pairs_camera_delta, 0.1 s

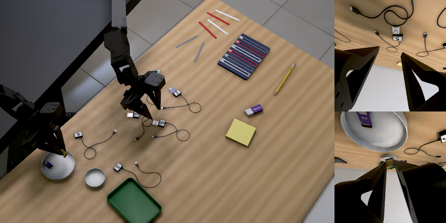R -306 112 1350, 60 70 38, 27 -63 73, 14. L -40 1 1439, 47 73 50, 54 -68 49, 42. Camera 1279, 7 -54 -84

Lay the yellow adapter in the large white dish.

R: position x=+0 y=+0 z=+0 rotation rx=+0.1 ry=+0.0 rz=+0.0 grip=-10 | L: position x=+17 y=+3 z=+11 rotation rx=+0.6 ry=-1.4 rz=-2.1
